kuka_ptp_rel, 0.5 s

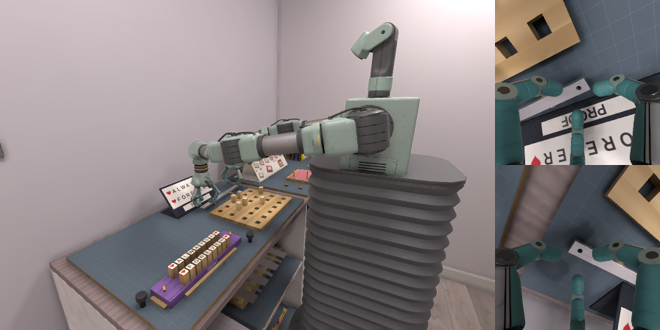R joints 79 8 -90 34 -124 96 86, 663 -144 48, 0 0 -100, -2 100 0, 43, tips 0 -30 133, 26 14 132, -25 15 133. L joints 79 9 -90 39 -124 96 93, 656 130 48, 0 0 -100, -2 100 0, 43, tips 0 30 133, 25 -15 133, -26 -15 133. Torso joints 382. Base. Camera 34 850 492, 46 -84 -28, -88 -48 -2

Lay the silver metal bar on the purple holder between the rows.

R: PTP_REL {A1 -2.05, A2 -0.89, A3 0.30, A4 -1.99, A5 -0.01, A6 -2.32, A7 0.28}
R: GRIP(43.2)
L: PTP_REL {A1 -1.99, A2 -1.15, A3 0.23, A4 -2.87, A5 0.09, A6 -2.24, A7 -0.87}
L: GRIP(43.1)
